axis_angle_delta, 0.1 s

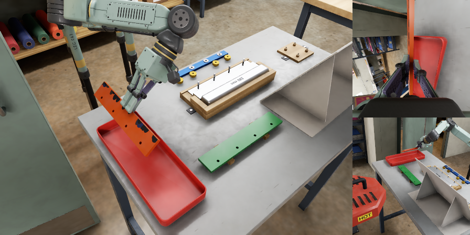R 806 -76 116, 14 -70 -70, -12 69 -72, 9. Base. Camera 1319 -192 603, -62 30 -73, 45 89 -1

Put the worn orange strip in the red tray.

position: 0.2 0.1 -0.2; rotation: -0.61 0.74 -0.27 0.4; gripper: 0.0
base: 3.9 1.7 0.0
